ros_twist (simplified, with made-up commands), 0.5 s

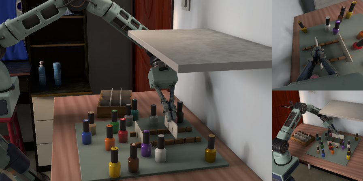R 646 -209 92, 1 -67 -74, -100 -2 0, 2. Base. Camera 290 -1277 536, 20 93 -30, 98 -21 0

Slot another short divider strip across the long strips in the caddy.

twist: {linear: {x: 0.015, y: 0.136, z: 0.080}, angular: {x: -0.01, y: 0.00, z: 0.46}}
gripper: {position: 0.000}
cmd_vel: {linear: {x: 0.000, y: 0.000}, angular: {z: 0.000}}
